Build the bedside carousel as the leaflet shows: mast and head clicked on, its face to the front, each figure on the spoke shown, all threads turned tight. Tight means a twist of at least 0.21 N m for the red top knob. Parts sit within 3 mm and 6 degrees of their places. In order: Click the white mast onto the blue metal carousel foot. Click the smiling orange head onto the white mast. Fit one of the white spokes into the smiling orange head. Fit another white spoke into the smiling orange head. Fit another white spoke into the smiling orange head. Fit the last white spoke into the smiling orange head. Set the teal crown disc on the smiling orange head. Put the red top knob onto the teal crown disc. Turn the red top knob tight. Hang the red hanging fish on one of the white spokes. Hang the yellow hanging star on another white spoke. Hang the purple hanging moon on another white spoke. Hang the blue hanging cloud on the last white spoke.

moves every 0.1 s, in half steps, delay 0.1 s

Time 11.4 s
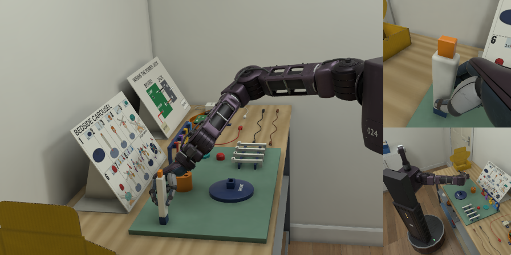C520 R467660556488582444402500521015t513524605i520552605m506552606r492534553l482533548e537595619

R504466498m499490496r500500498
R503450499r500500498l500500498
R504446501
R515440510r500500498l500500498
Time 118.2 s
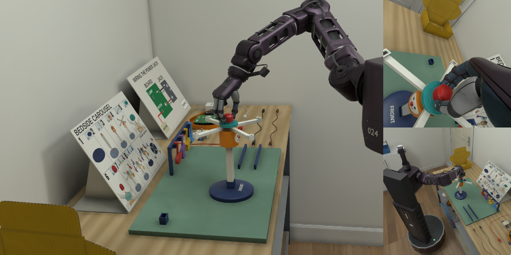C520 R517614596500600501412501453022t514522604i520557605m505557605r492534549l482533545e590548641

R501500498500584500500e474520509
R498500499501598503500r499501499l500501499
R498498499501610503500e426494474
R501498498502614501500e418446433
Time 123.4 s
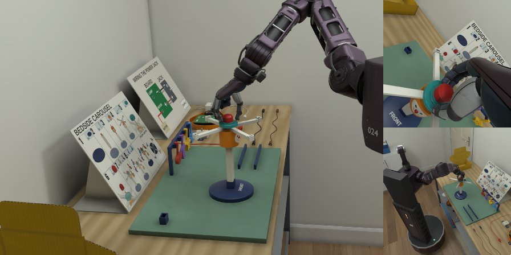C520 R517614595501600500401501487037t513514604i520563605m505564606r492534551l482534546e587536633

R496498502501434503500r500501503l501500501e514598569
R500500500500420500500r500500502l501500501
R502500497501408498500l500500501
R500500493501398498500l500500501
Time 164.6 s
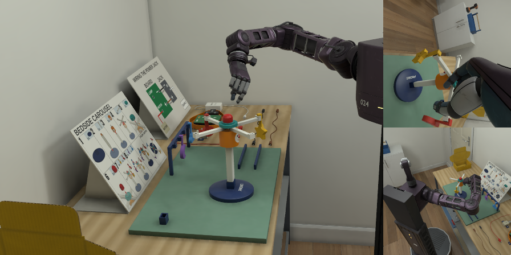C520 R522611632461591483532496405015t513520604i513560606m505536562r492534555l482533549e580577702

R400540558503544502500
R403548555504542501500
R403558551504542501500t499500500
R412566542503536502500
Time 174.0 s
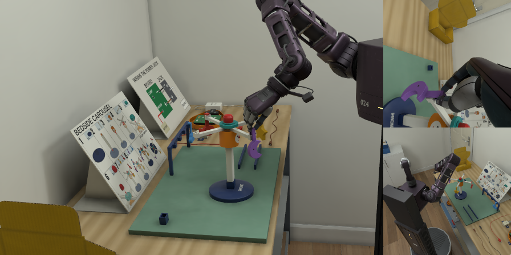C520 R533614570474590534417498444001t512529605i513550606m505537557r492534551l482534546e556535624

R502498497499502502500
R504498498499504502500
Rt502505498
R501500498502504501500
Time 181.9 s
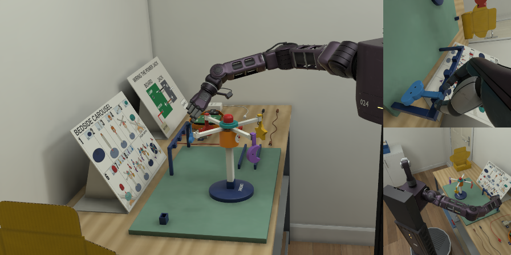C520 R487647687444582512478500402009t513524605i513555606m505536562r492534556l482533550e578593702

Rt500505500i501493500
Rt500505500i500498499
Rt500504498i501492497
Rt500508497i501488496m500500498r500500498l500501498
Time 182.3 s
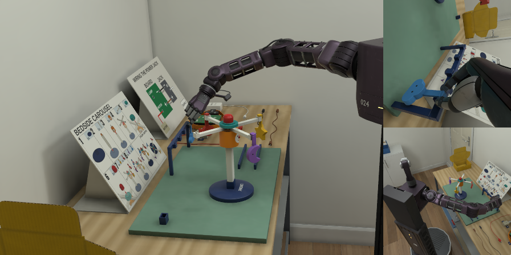C520 R486648687444582512479500402003t513528605i513551607m505536562r492534556l482533550e576590700

Rm500500497l501500498
Rr500500497l501500498
Rt501507498m500500497l501500498
Rr500500498l500500498
Rm500500497r500500498l500500498
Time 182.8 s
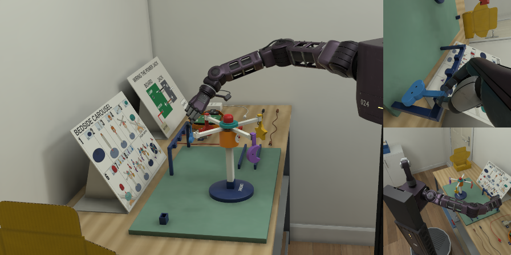C520 R486648687444582512479500402001t513529604i513549606m506536559r492533552l483533547e576591700

hold
R500488500m500500497r499500498l500501498
R500470500
R503454499
R504446498t500505499i501493498m500501500r500501499e513498509
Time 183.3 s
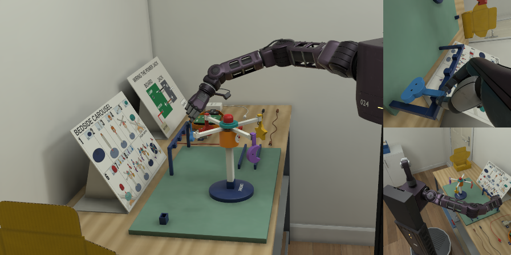C520 R486645687444582512479500402001t513529604i513549606m506537555r492533550l482534544e576591701

R504446498t500504499i501494499r500502500l500500501e508492506
R501448498t500505498i501495498m500500502
R501448498t500506498r500501501
R501446498r500500501l500500501
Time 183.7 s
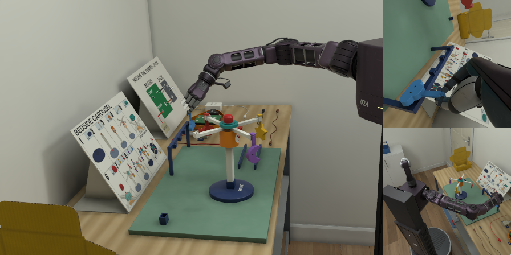C520 R486635688444582512478500402003t513527605i513548606m506537555r492535550l482534545e579590702

R501444498
R502442497
R502454497
R501476498
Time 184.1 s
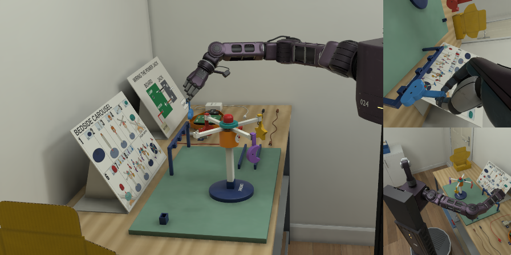C520 R486623688444582512478500402002t513528604i513548606m506537557r492535551l482534546e579590702

hold
hold
hold
hold
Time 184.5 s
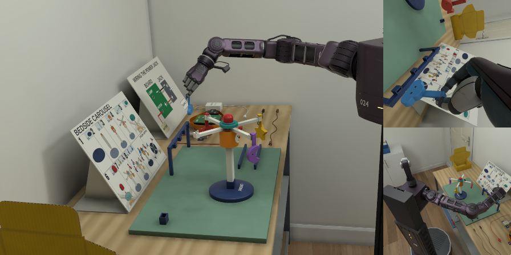C520 R486621688444582512478500402002t512528604i513548606m506537557r492535551l482534546e579589702

B503504502
B508511507
R500498493 B514519512
B519527517
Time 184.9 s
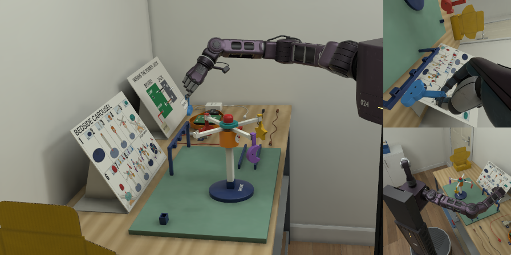C520 R486621686444582512479500402002t512528604i513548606m506537557r492535551l482534546e578589699

B523534521
B528541525
Rt502506499 B531546528
B534550531
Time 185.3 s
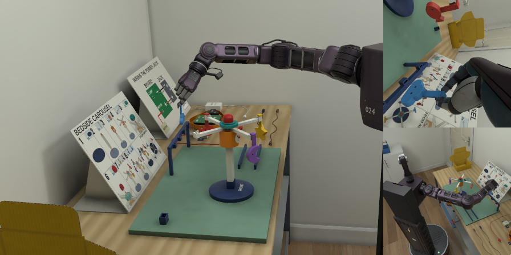C520 R478620657443582508485500401002t512528604i513548606m506537557r492535551l482534546e570589678

B537554534
B539557535
B539557536
B538557536
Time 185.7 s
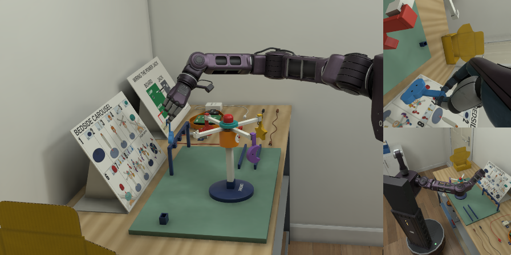C520 R471621613443582503495500400002t514528605i513549606m506537557r492535551l482534546e560589642

B537556535
B536554533
B534550531
B531546528
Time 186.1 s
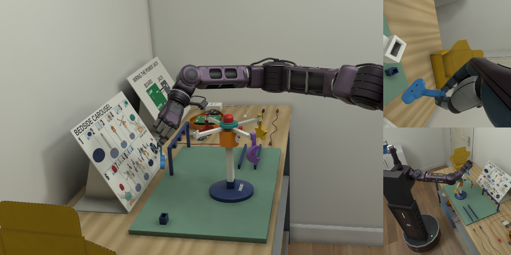C520 R468621565443582497505500400002t514528605i513549606m506537557r492535551l482534546e554589604

B528540525
B523533521
B518526517
B513518512
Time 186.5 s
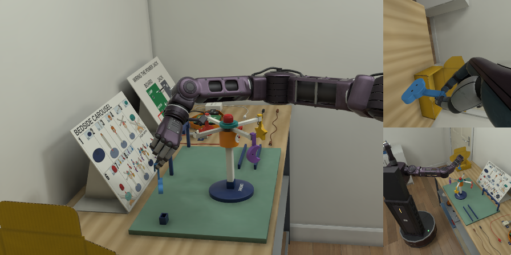C520 R469620533443582493512500401002t514528605i513549606m506537557r492535551l482534546e552589575

Rt499506498 B508510506
hold
hold
hold
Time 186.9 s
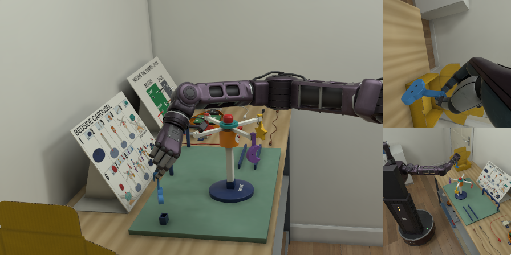C520 R470621519444582491515500401002t513528604i513549606m506537557r492535551l482534546e551589567

hold
hold
hold
hold
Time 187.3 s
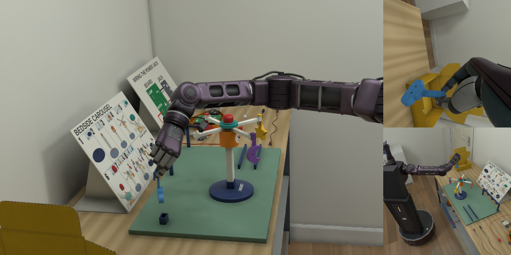C520 R470621520444582491515500401002t513528604i513549606m506537557r492535551l482534546e551589567

R512490515500514500500
R522480529500530500500
R536472539500550500500
R544470542500564500500
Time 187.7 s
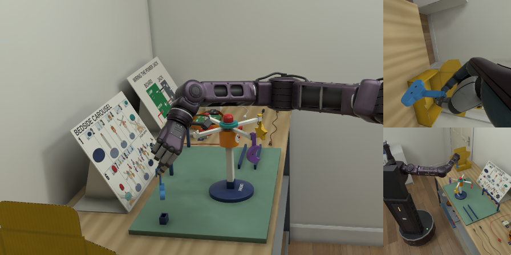C520 R472619523443582497505500400002t513528604i513549606m506537557r492535551l482534546e555592570

R545470540499574502500t502506499e549524538
R542472538499578502500t502507498e537514527
R537476535500580500500t502508498i501493498r500500499e520510513
R533478537500582500500i501492498m500500499l501500499e509490508
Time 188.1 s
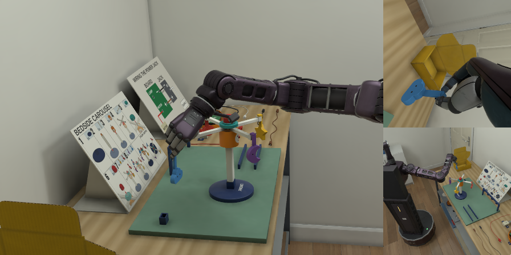C520 R481613533448582524457499410002t513528605i513549606m506537557r492535551l482534546e565596578

R526478539500582500500m500500498r500501498e499468504
R522482539500578500500t500508497e493448503
R514486533500564500500l500501499
R508490524501548498500
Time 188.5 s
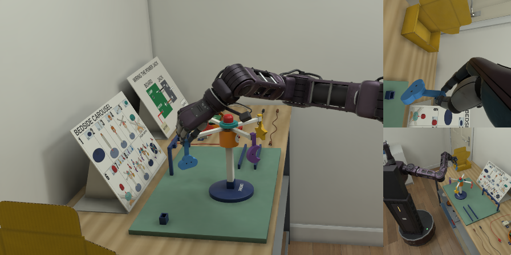C520 R488609542469582548415498447002t514529604i513549606m506537555r492536549l482534545e566591579

R503492521501538498500e499408494
R504494519500536500500t500505499i501493498e499404487
R503494524500540500500t500504499i501494498m500500501r500499501l500499501e496412481
R499494526500544500500e490416469
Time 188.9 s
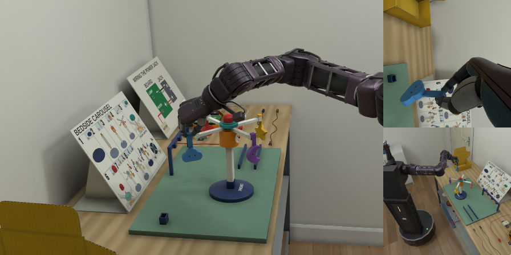C520 R490607547485582555403498476002t513529604i513549606m506537555r492536549l482535544e565574578

R497494529500546500500t500506499m500500502r500499501e486416459
R494494534500552500500r500500501l500500501e481420449
R490494547502564501500e472424431
R485496555503574499500e460436416
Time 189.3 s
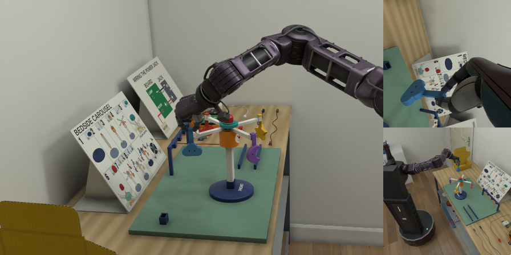C520 R490606554504582556400498510002t513528605i513549606m506537557r492535550l482534545e562557570

R479498560503578499500e449458408
R476504564502576501500e442486410
R480514569502574501500t501507497i501494498e442514415
R493520565502564501500t501508497i501493498m500500499e445532432
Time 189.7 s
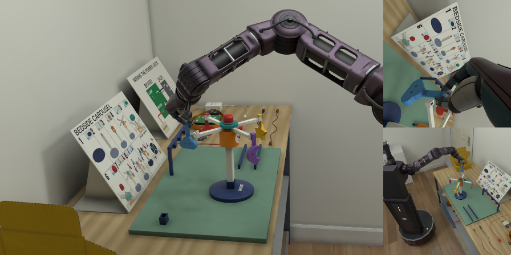C520 R486606566533582547420498560002t513528605i513549606m506537557r492535550l482534546e553548553

R507522551502546501500i501492498r500500499l501500499e466530460
R520522535502528501500t501508498m500500498e484518484
R528522523t500505499i501493498e498502496
R524516514t500504499i501494498m499500500e504492498
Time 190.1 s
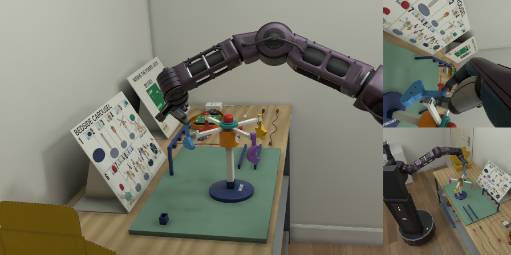C520 R487610577547582532446498584001t513529604i513549606m506537556r492535550l482534545e545553543

R513506506500500500500m500500501r500500501l500500501e502494497
Rt501506498
R503500499m500500501
hold
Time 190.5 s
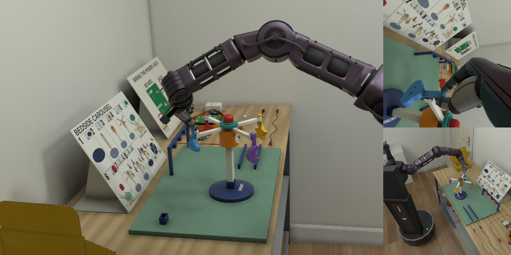C520 R490613579548582532448498585002t513528604i513549606m506537556r492535550l482534546e545551543

hold
hold
R503500499502498501500
R503502499502496501500e498494489
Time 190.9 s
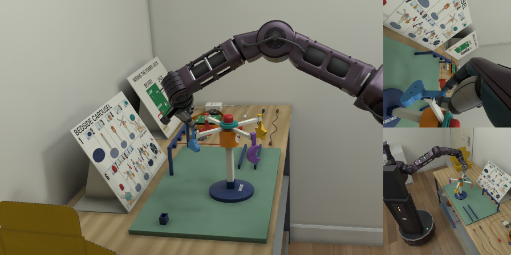C520 R490613579548582532448498585002t513528604i513549606m505537557r492535551l482534546e545551543

R503502499502496501500e498492484
R504500498502496501500e497494486
R504502498502496501500e499496490
R503504499e498500489
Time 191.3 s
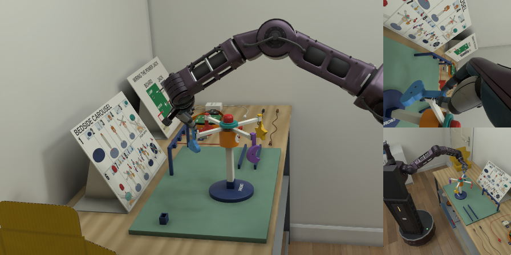C520 R490613579547582534445496584002t513528604i513549606m505537557r492535551l482534546e545549540

R503508499e495504489
R501508498
R501508498
R504508498500498500500
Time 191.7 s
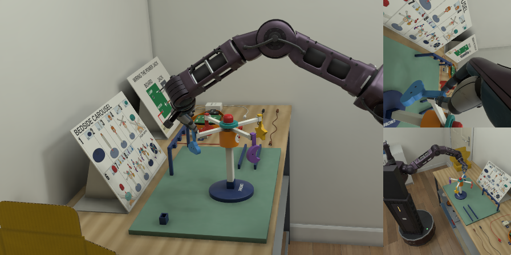C520 R490615579546582535444496583002t513528604i513549606m505537557r492535551l482534546e545549538

R505508496500496500500
Rt500505499
hold
hold
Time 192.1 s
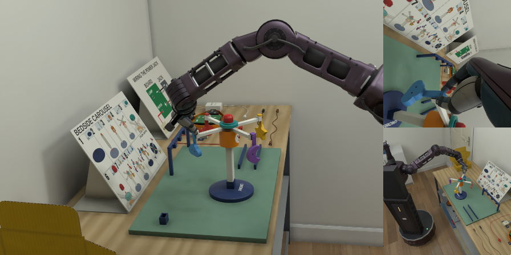C520 R490617579545582536443496582002t513528604i513549606m505537557r492535551l482534546e545549538

R504500498t500503499i501496499
R504502498t500501500i500499500
Rt500498500i500502500
Rt500496500i499504500
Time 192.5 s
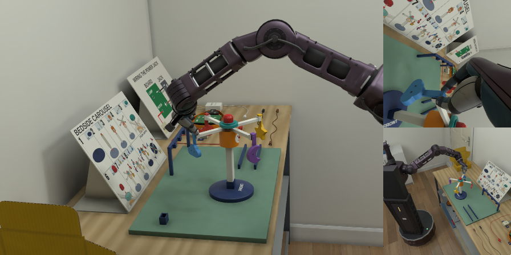C520 R491617579545582536443496582003t513528604i513550606m505537557r492535551l482534546e545549538

Rt500492500i499510499m500500501r500500501l500500501
Rt500492500i499510499m500500502r500499502
Rt500496500i500506499r500499503l500500501
Rm500500502l500500501
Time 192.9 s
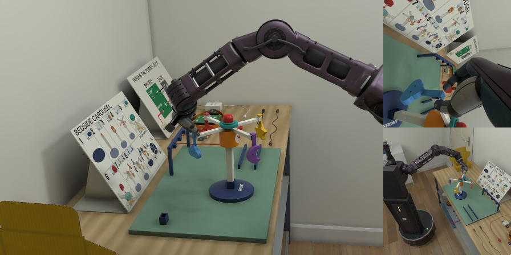C520 R491617579545582536443496582012t513522605i513556606m505537557r492535551l482534546e545549538

R496490495m500500502r500500502l500500501
R489476488i500499500m500500502r500500502l501499503
R493462481502496501500m500500502
R508456477502492501500l500500501
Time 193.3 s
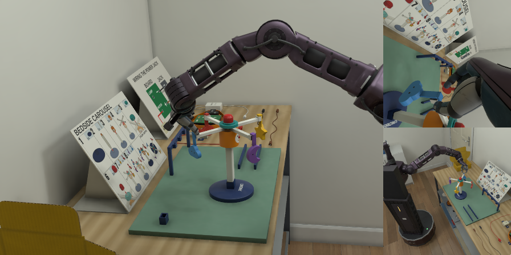C520 R489615578546582536443496582016t513520604i513560605m505537560r492534554l482534548e545549538

R539454474500484500500m500500502l500500501
R574452473500472500500
R597450474500464500500e602406538
R608450479498460499500e619426570
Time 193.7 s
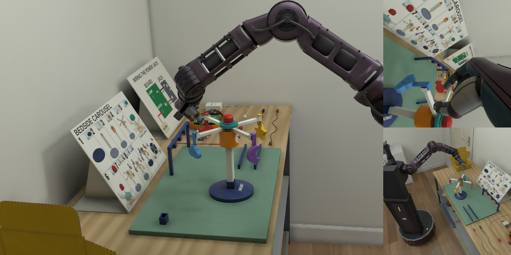C520 R496606573540582542433495574016t513520604i513559605m505537562r492534555l482533550e554536537

R593452488498464499500e614456584
R567450497500472500500e596480576
R539454502501482498500e568498560
R526464501501488498500e549508550
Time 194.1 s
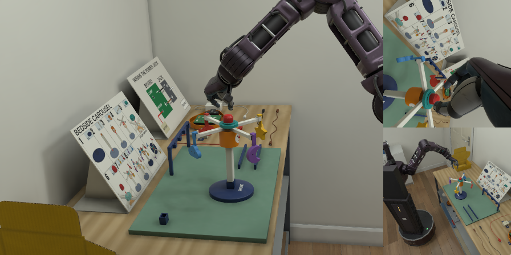C520 R514596570528582550417495555015t513520604i513559605m505537562r492534555l482533550e577524551

R518476498e530510535
R509488497500498500500
hold
hold
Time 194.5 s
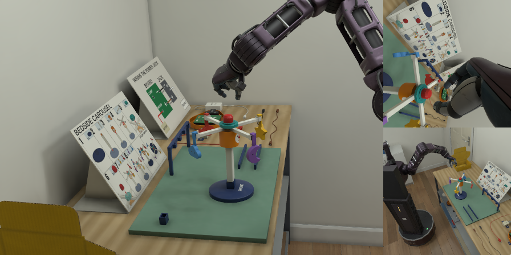C520 R518590571525582552414495550015t513520604i513559605m505537562r492534555l482533550e585526558

hold
R501500498
R506504502496492499500
R516514508489480502500e541526554
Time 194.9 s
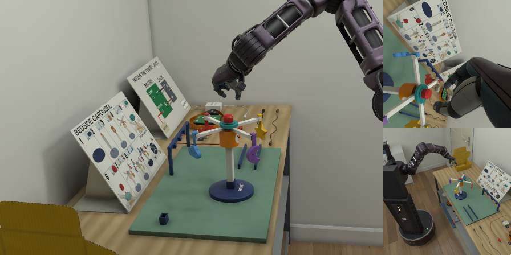C520 R518590570525582552414495550015t513520604i513559605m505537562r492534555l482533550e585526558

R526520515481464507500e572556594
R530524520473450508500e594594619
R530526520468442505500e600636623
R527528518466438501500e588670610
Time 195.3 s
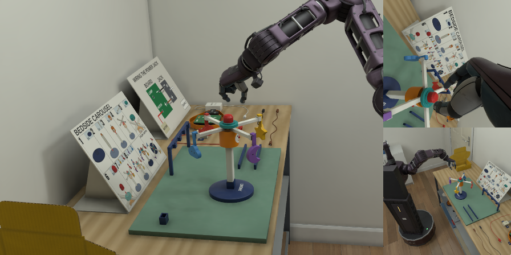C520 R522594573511589545404497529015t513520604i513559605m505537562r492534555l482533550e599536575

R523532516462434499500e563686581
R519534515463432494500e537666549
R515538513463430490500e513624523
R512540511467436488500e493584510
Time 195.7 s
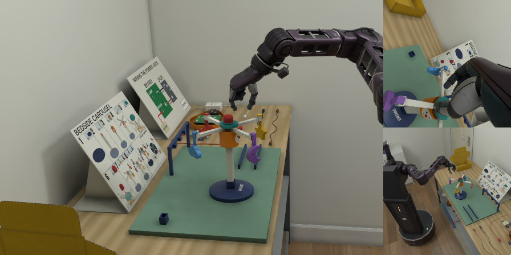C520 R526601577496598521401499484015t513520604i513559605m505537562r492534555l482533550e613571592

R508540506475448488500e481544504
R503538502485466490500e487514501
R501534498493482496500e493502500
R501522498e497508501
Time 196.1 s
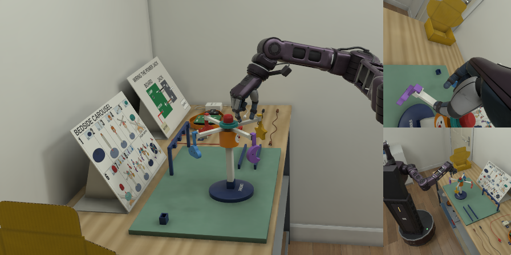C520 R528610578499600501414500448015t513520604i513559605m505537562r492534555l482533550e611583593

Re500504500
hold
R501500496501500498500
hold
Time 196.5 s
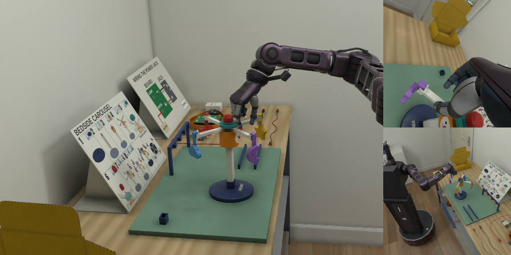C520 R528613578499600500416499446015t513520604i513559605m505537562r492534555l482533550e611583593

R499508497
R499524497
R499534497t500505500i500496500
R499534497
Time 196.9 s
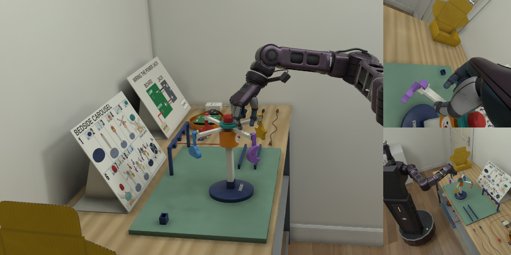C520 R528615578500600500416500446015t513520604i513559605m505537562r492534555l482533550e611584593

R499524497t500505500i500496500
Rt500504500i500496500
R502502497t500504500i500496500
Rt499504500i500496500
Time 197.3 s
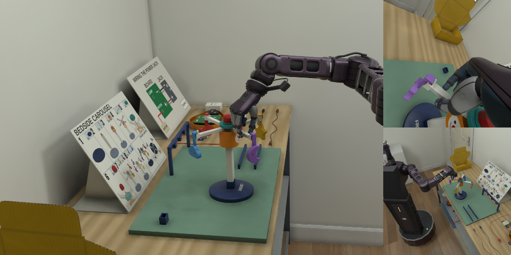C520 R528620578500600500416500446007t513526605i513554605m505537562r492534555l482533550e612586593

Rt499504500i500496500
R499498497t500504500i500501500
Rt500505500i500501500
Rt501504499i501495499m500500499l500500499
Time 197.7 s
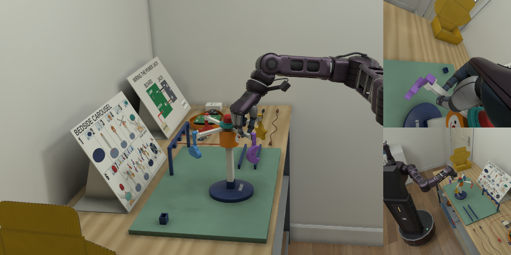C520 R528620578500600500416500446002t512529605i513552606m505537563r492534555l482533550e612586593

R501498496t501507497i502489497m500500497r500500498l500500498
Rt501507497i502488497
Rt501509497m500500497r500500497l501500498
Rm500500497l501500498
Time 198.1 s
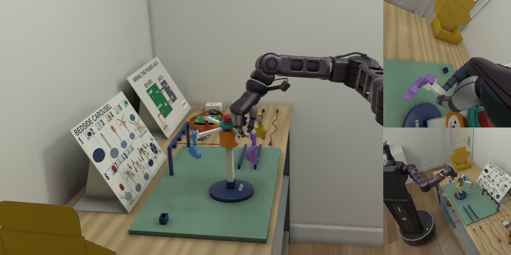C520 R528620578500600500416500446001t513530604i514550605m505537560r492534554l482533549e612586593

Rr500500498
Rm500500497r500500498l500500498
hold
R501496498m500500498r500500498l500500498
Rm500500498r500500498
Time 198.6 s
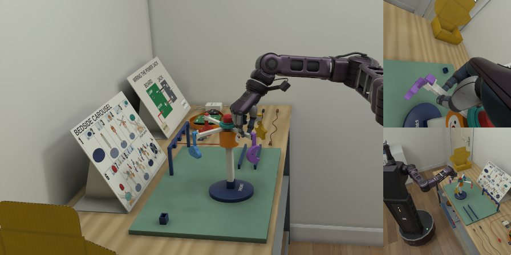C520 R528620578500600500416500446001t513530604i514550606m506537556r492534551l482533546e612586593

Rt501507498i501493498
R501498496t500502499i500497499m500500501r500500501
Rt500499500i500501500l500500501
Rt500497500i500503500
Rt500495500i500505500
Rt500490500i499509500m500499503r500500502l500500501
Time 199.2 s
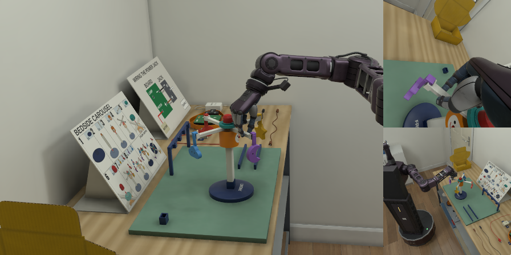C520 R528620578500600500416500446004t512528605i513552606m506537556r492533550l482533545e612586593

Rt500492500i499506500m500499504r500500503l500500501
Rm500500504l500500501
Rt500499500m500501503r499501503l500500501
Rm500500502r499500502l500500501
